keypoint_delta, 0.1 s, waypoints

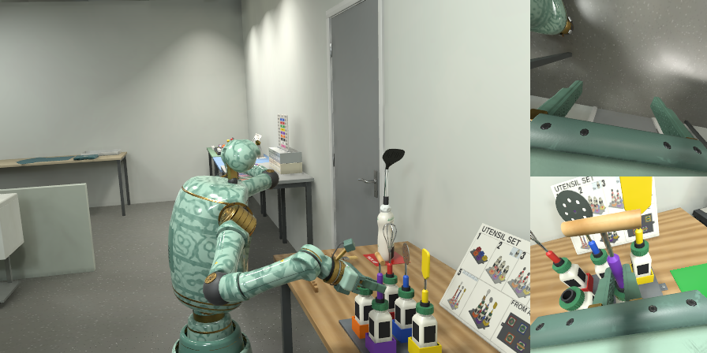R 277 509 1206, 89 42 16, 17 0 -98, 15. L -192 537 2493, 0 100 0, -18 0 98, 110. Base. Camera 1502, -1 16 99, 100 5 0

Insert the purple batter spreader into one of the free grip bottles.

R501511499500503486495503515 L500500500500500500500500500 B500500500
